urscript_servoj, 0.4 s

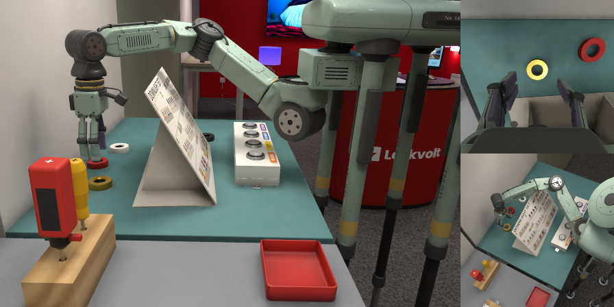R joints 37 122 -94 90 122 -86 51, 741 108 100, 0 0 -100, 0 -100 0, 74. Torso joints 605. Base. Camera 418 982 413, -1 -94 -34, -100 0 3
servoj([0.6394, 2.1275, -1.6458, 1.5787, 2.1274, -1.5037, 0.8953])
rq_move(98)
set_torso([0.605])
set_base([0.000, 0.000, 0.0000])

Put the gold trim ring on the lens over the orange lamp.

servoj([0.6410, 2.0171, -1.6071, 1.6136, 2.0173, -1.5210, 0.9530])
set_torso([0.606])
